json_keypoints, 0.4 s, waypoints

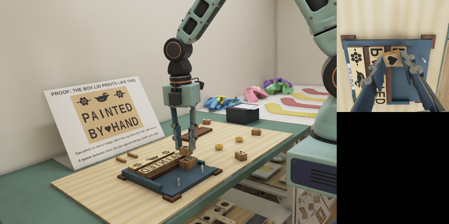R 419 134 91, 0 0 -100, -97 -26 0, 33. Base. Camera -134 728 379, 70 -68 -22, -71 -70 -8
{"arm": {"points": [418.8, 134.3, 211.3, 444.5, 140.6, 91.3, 393.4, 127.0, 91.3]}, "base": [0.0, 0.0, 0.000]}

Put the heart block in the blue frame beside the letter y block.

{"arm": {"points": [403.0, 180.0, 207.3, 426.5, 180.6, 87.4, 380.4, 180.3, 87.3]}, "base": [0.1, 0.0, 0.000]}
